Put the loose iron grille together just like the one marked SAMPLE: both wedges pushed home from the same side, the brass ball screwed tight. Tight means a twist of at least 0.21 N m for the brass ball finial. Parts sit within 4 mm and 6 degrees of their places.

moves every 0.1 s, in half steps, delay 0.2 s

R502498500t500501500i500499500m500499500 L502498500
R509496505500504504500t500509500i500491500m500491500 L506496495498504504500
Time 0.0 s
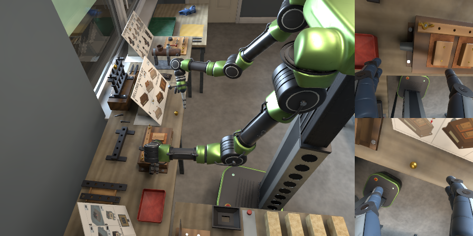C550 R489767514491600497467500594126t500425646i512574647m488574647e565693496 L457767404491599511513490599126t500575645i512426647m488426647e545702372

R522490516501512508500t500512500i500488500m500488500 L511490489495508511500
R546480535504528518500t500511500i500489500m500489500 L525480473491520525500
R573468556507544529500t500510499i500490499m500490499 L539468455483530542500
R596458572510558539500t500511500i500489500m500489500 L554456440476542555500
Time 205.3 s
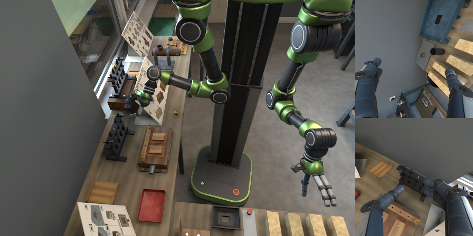C550 R425719449425564485462476589041t500471645i512528646m488528646e542702461 L619722331504556417489583555126t500575645i512426647m488426647e613708448

hold
hold
hold
hold
B500500497
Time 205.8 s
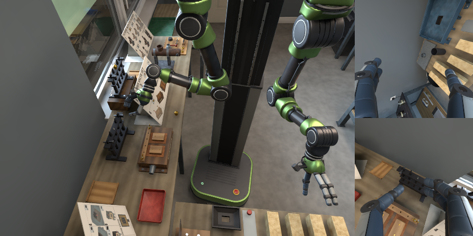C550 R425717449425564485462476590041t500471645i512528646m488528646e543697460 L619720331504556417489583555126t500575645i512426647m488426647e612703449

B499502488
B498504474
R500498502 B497507460
B496508448
B496510439
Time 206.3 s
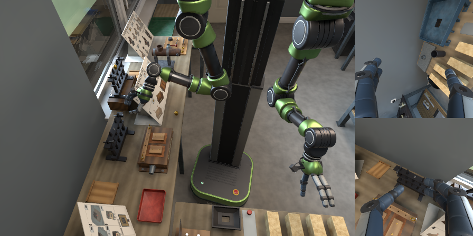C550 R425717455424564488466476591041t500471645i512528646m488528646e543697461 L614720329501556417491583556126t500575645i512426647m488426647e613703447

B496511432
B495511428
B495511427
B495511431
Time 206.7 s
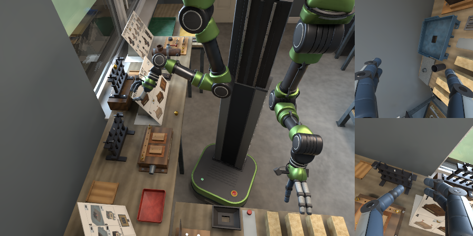C550 R429717480423564501482477596041t500471645i512528646m488528646e547697466 L593720323486556418501583556126t500575645i512426647m488426647e612703439

B496510437
B496509445
B497507456
B498505470
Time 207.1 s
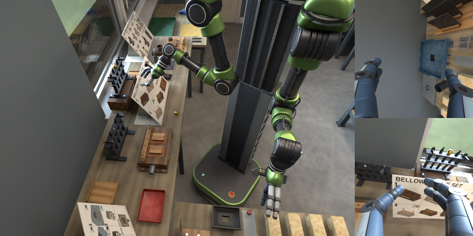C550 R439717509425564517503477597041t500471645i512528646m488528646e551697471 L567720322470556423513583555126t500575645i512426647m488426647e610703431

B499502485
hold
hold
hold
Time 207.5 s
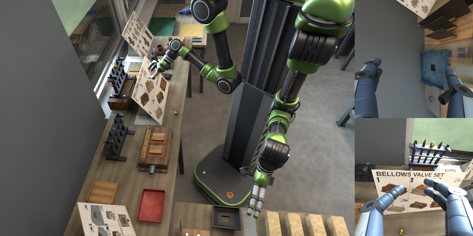C550 R447716522427564525512477596041t500471645i512528646m488528646e554697472 L555720322462556426518583553126t500575645i512426647m488426647e609703427

hold
hold
R506512499502498498500
R512532497501496494500
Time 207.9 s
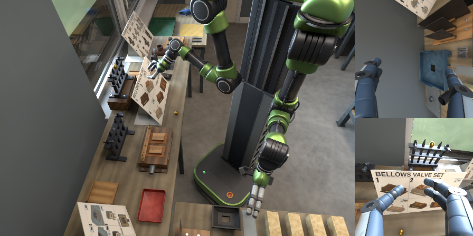C550 R446717522427564525512476596041t500471645i512528646m488528646e554697473 L555720322462556426518583553126t500575645i512426647m488426647e609703427

R523564491503494488500
R535592486504492481500
R546616483505490475500
R554628482503490473500
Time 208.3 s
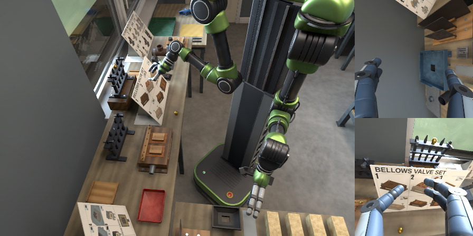C550 R448722521429566524509475596041t500471645i512528646m488528646e555697472 L555720322462556426518583553126t500575645i512426647m488426647e609703427

R559632483500490466500
R563632483496490460500
R565628485493490451500
R567626485488492443500
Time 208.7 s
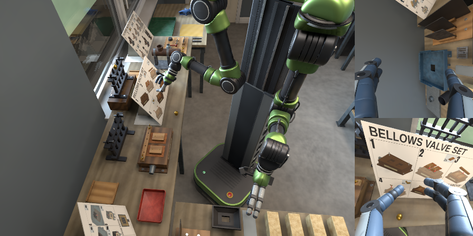C550 R457744518439576522499472596041t500471645i512528646m488528646e558695470 L555720322462556426518583553126t500575645i512426647m488426647e609703427

R566622483487492439500
R562616481487494439500
R556600480488494445500
R548584483491496453500
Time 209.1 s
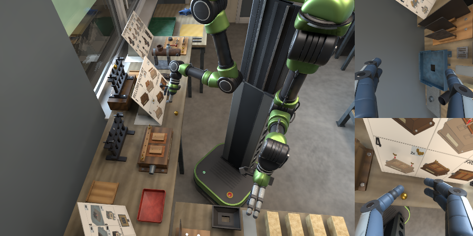C550 R469767514465593514486480597041t500471645i512529646m488528646e555697474 L555720322462556426518583553126t500575645i512426647m488426647e609703427

R535558486494496466500
R523536491496498478500
R512518497
R506508499
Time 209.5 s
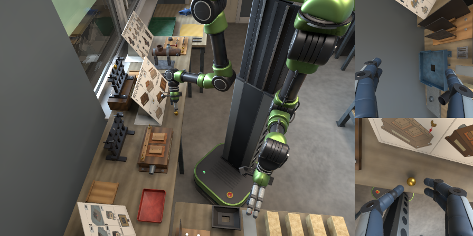C550 R478783511493599508479491597041t500471645i512529646m488528646e549700481 L555720322462556426518583553126t500575645i512426647m488426647e609703427

R502502500500500498500
hold
hold
hold
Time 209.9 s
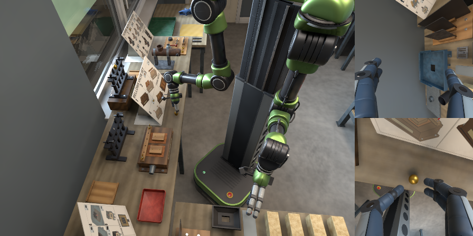C550 R480786510498600507478493597041t500471645i512529646m488528646e547701482 L555720322462556426518583553126t500575645i512426647m488426647e609703427

hold
hold
R500500502
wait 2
R500508502
R500520502
R500536502
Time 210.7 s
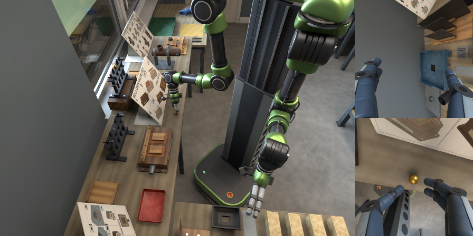C550 R480786510499600507478493597041t500471645i512529646m488528646e547701483 L555720322462556426518583553126t500575645i512426647m488426647e609703427

R502548502
R502550502
R502544502
R502530500
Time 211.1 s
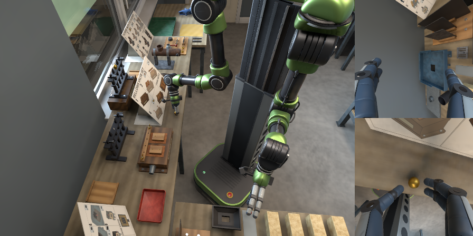C550 R480792511499600507478493597041t500471645i512529646m488528646e545702484 L555720322462556426518583553126t500575645i512426647m488426647e609703427

R502520500
hold
hold
hold
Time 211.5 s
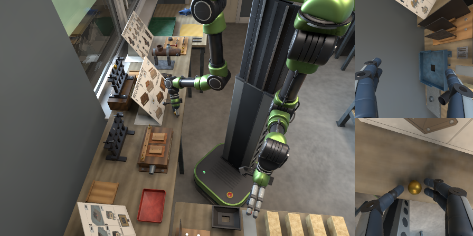C550 R480798511499600507478493597041t500471645i512529646m488528646e543702485 L555720322462556426518583553126t500575645i512426647m488426647e609703427

R500500502
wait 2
Rt500505500i500496500m500495500
R500498500
Rt500505500i500496500
Rt500505500i500496500m500495500
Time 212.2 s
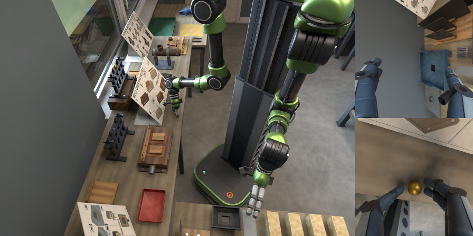C550 R480798511499600507478493597037t500473645i512527646m488526646e543702485 L555720322462556426518583553126t500575645i512426647m488426647e609703427

Rt500505500i500496500m500495500
Rt500505500i500496500
Rt500505500i500496500m500495500
Rt500500501i500496500m500495500
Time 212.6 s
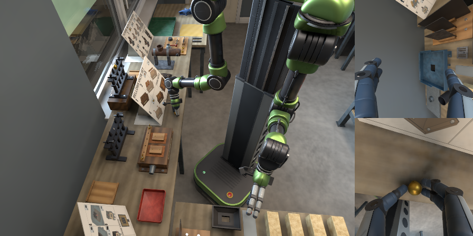C550 R480798511499600507478493597026t500479645i512522646m488521646e543702485 L555720322462556426518583553126t500575645i512426647m488426647e609703427

Rt500499500i500496500m500501500
Ri500496500m500501499
Rt500503499i500501500m500498499
Rt500515494i500492497m500488496
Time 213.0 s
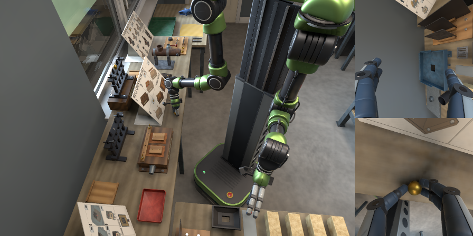C550 R480798511499600507478493597023t500479646i512519647m488520647e543702485 L555720322462556426518583553126t500575645i512426647m488426647e609703427

Rt500523491i500486495m500482495
Rt500523489i500483493m500481493
Rt500523489i500482493m500479492
Rt500523489i500481492m500478491
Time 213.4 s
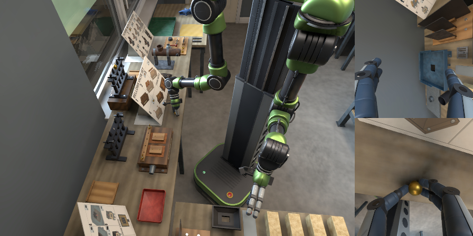C550 R480798511499600507478493597019t500483645i512518646m488519647e543702485 L555720322462556426518583553126t500575645i512426647m488426647e609703427

hold
R502494500
R502488500
R502480500
R502468502
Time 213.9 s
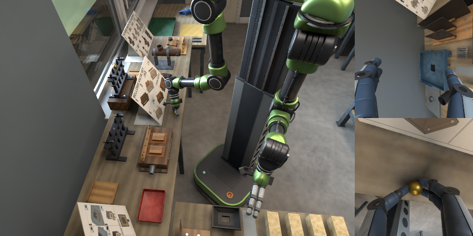C550 R480798511499600507478493597018t500483644i512518646m488519647e543702485 L555720322462556426518583553126t500575645i512426647m488426647e609703427

R500452502
R492440497500494502500t500525488i500479491m500475489
R477434490501482506500t500528486i500476490m500473488
R453430477503462510500t500530484i500475489m500471487
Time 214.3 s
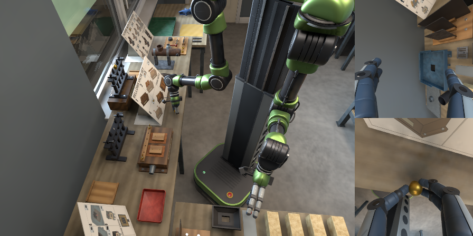C550 R480791511498600507478493597018t500483644i512518646m488519647e545702484 L555720322462556426518583553126t500575645i512426647m488426647e609703427

R430430463506442517500
R412426447509426523500
R404422436509416529500
R409416425511412531500
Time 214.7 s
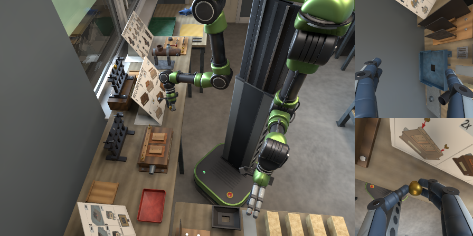C550 R471779506489599508455488588018t500483644i512517646m488518646e547701486 L555720322462556426518583553126t500575645i512426647m488426647e609703427

R419412418514414535500
R424412414514416537500
R426414412517418540500
R420424414517420542500
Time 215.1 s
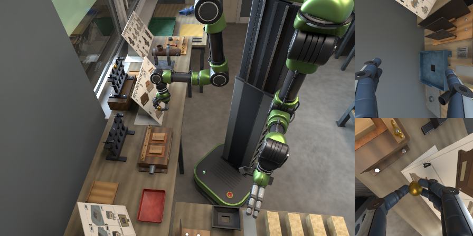C550 R454764493466594504421469553018t500483644i512517646m488518646e545702493 L555720322462556426518583553126t500575645i512426647m488426647e609703427

R410436417519422540500
R399446421522424534500
R389452422525424527500
R381456425530426519500
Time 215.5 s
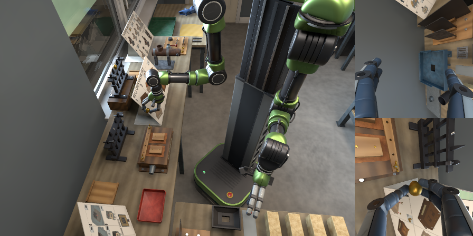C550 R439751477445583492416446507018t500483644i512517646m488518646e541703497 L555720322462556426518583553126t500575645i512426647m488426647e609703427

R377456427533428510500
R374462431536432500500
R372472438539434492500
R381488447538442484500
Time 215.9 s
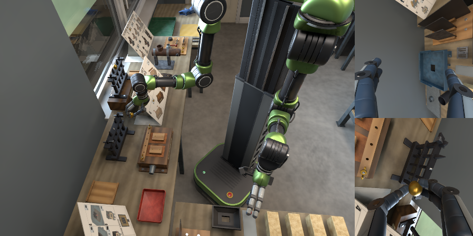C550 R417744463443580481430441460018t500483644i512517646m488518646e521704493 L555720322462556426518583553126t500575645i512426647m488426647e609703427

R397506459534452476500t500529485m500471486
R422516470527466475500
R450516481518478480500
R475510491511488489500
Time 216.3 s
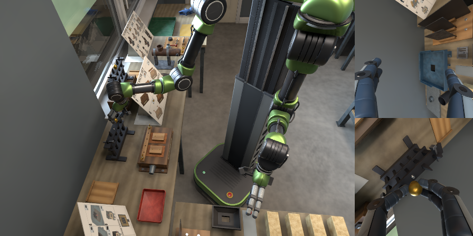C550 R397743453459589483445460427018t500483644i512517646m488518646e493697482 L555720322462556426518583553126t500575645i512426647m488426647e609703427

hold
hold
hold
R502498500
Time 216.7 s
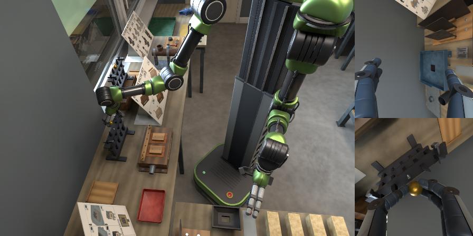C550 R392746452467593486448469420018t500483644i512517646m488518646e482691477 L555720323462556426518583553126t500575645i512426647m488426647e609703427

hold
hold
hold
hold
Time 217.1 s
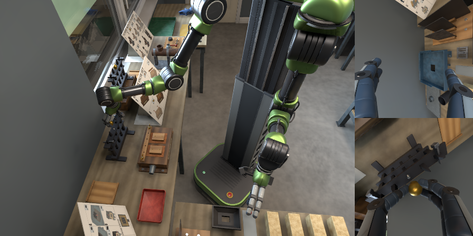C550 R392746452466593486448469420018t500483644i512517646m488518646e482691477 L555720322462556426518583553126t500575645i512426647m488426647e609703427

hold
hold
R504496502
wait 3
R506500501496498496500
R506500503491498493500t500528486i500475488m500470485
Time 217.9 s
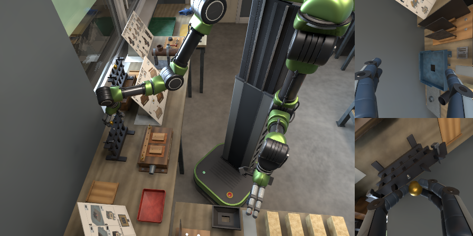C550 R392745452466593486448469421018t500483644i512517646m488518646e482691477 L555720322462556426518583553126t500575645i512426647m488426647e609703427

R506500503
hold
hold
hold
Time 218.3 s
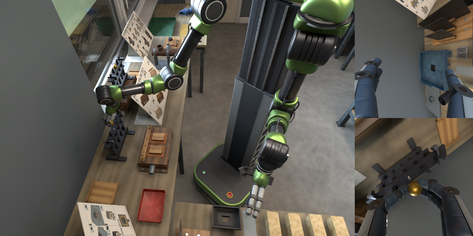C550 R393746452469594482447468421018t500483644i512517646m488518646e482691478 L555720322462556426518583553126t500575645i512426647m488426647e609703427

R502498502
hold
R502498502
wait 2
R502500500502500496500
R502502500503498490500
R498508498504498479500
R496512498507498471500
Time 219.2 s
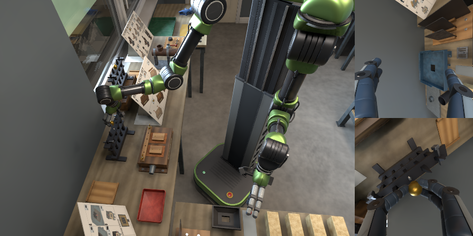C550 R393746452470594482447468421018t500483644i512517646m488518646e481691478 L555720323462556426518583553126t500575645i512426647m488426647e609703427

R496516498508496467500
R496516498509496469500
R498514500506498477500
R500512500504498485500
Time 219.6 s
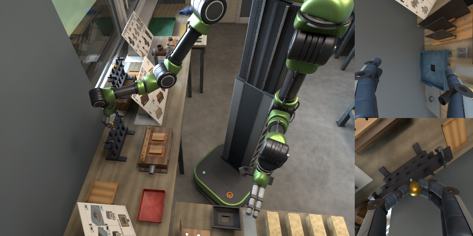C550 R392749452485598486444480419018t500483644i512517646m488518646e472684475 L555720322462556426518583553126t500575645i512426647m488426647e609703427

R504512502
R504512502
R504512502
R504510500
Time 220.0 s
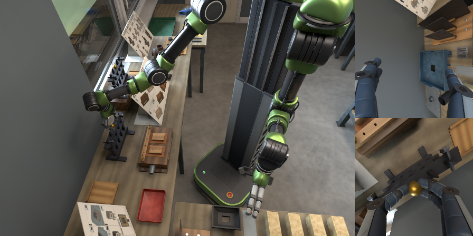C550 R392752452497599489444489418018t500483644i512517646m488518646e464676472 L555720323462556426518583553126t500575645i512426647m488426647e609703427

R502506500
R502504500
hold
hold
